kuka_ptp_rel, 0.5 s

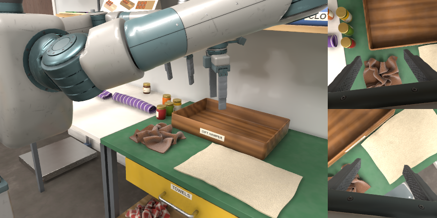R joints 124 50 -123 115 99 -75 -75, 569 -306 246, 12 -6 -99, -72 -70 -5, 103. L joints 97 6 -86 85 79 -92 -101, 669 -72 260, 30 1 -96, 0 -100 -1, 103. Torso joints 688. Base. Camera -205 -687 529, 73 59 -36, 63 -77 3

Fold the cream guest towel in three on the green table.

R: PTP_REL {A1 -0.24, A2 -0.52, A3 -0.76, A4 0.50, A5 2.99, A6 -0.04, A7 18.77}
R: GRIP(99.0)
L: PTP_REL {A1 -1.14, A2 -3.02, A3 1.35, A4 -7.78, A5 5.31, A6 -2.31, A7 -4.57}
L: GRIP(96.7)
